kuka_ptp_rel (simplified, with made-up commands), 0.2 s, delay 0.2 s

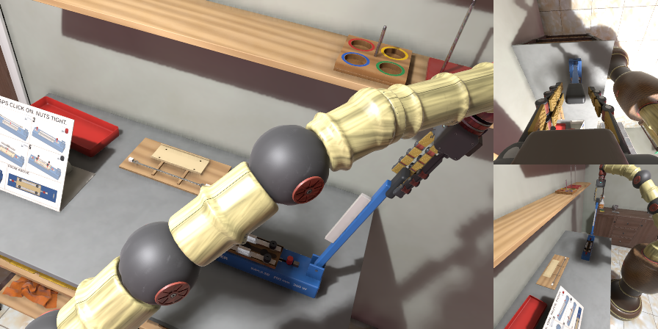R joints 40 47 -3 43 13 105 48, 616 -405 485, -2 31 -95, -100 -7 0, 56. Torso joints 258. Base. Camera -121 -322 1081, 69 25 -68, 42 -90 9

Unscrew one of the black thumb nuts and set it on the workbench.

PTP_REL {A1 -0.11, A2 -0.79, A3 0.30, A4 0.98, A5 -0.01, A6 -0.51, A7 -0.01}
